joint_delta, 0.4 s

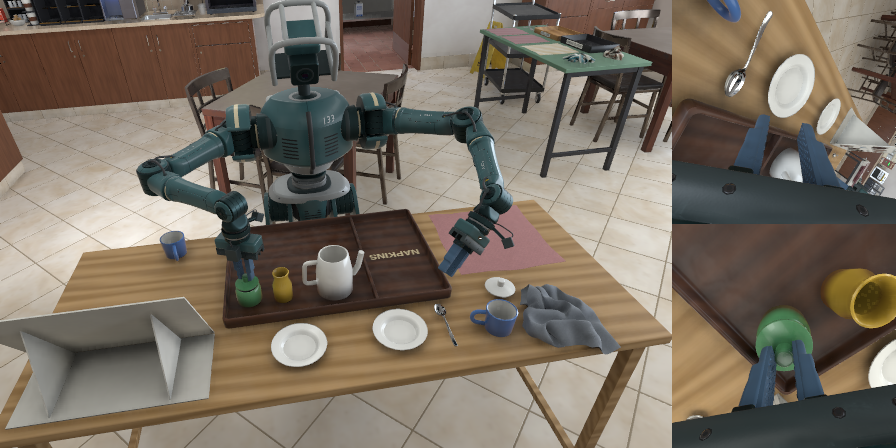R joints 87 46 -86 95 -92 91 74, 494 -226 100, 1 2 -100, 43 90 2, 18. L joints 105 48 -125 65 -25 53 15, 618 277 134, 30 -64 -71, 31 -64 71, 30. Torso joints 356. Base. Camera 1436 -107 863, -82 11 -56, 16 99 -4

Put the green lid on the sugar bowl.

R496500498499497496500497 B500500500
